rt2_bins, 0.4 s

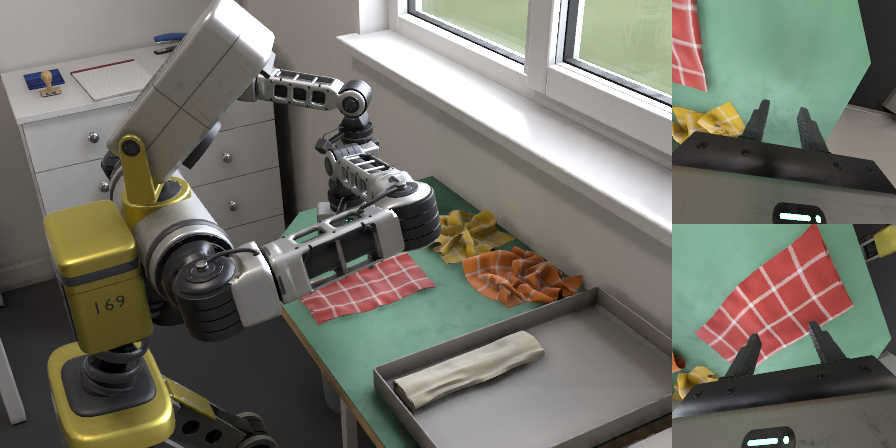R 384 57 58, 0 0 -100, -91 42 0, 67. L 499 243 92, 0 0 -100, 1 100 0, 40. Base. Camera -151 -1078 875, 35 79 -50, 90 -44 -5

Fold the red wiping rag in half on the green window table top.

0 140 119 124 128 128 178 85 128 128 128 128 128 128 163 128 128 128
